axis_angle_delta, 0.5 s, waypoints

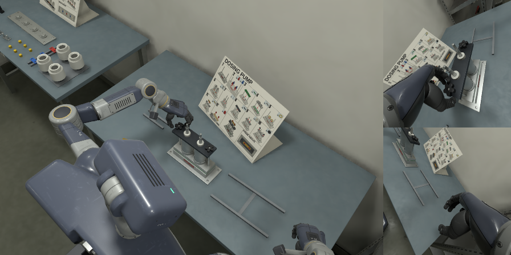R 375 -299 1114, -1 0 -100, 87 50 -1, 43, tips 15 18 124, 23 76 125, 7 76 125, -10 40 66, -21 39 60. L 504 322 1059, 0 -1 -100, -69 72 0, 43, tips 16 -18 124, 23 -75 125, 6 -76 125, -10 -40 66, -22 -39 59. Base. Camera -71 -271 2123, 45 41 -79, 67 -74 0

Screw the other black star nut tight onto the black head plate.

right position: 0.0 0.0 0.0; rotation: 0.98 0.22 -0.03 0.1; gripper: 4.3; thumb: 0.0 0.0 0.0; index: 0.0 0.0 0.0; middle: 0.0 0.0 0.0; ring: 0.0 0.0 0.0; little: 0.0 0.0 0.0
left position: -0.2 -0.1 0.0; rotation: 0.02 0.01 1.00 39.1; gripper: 4.3; thumb: 0.0 0.0 0.0; index: 0.0 0.0 0.0; middle: 0.0 0.0 0.0; ring: 0.0 0.0 0.0; little: 0.0 0.0 0.0
base: 0.0 0.0 0.0
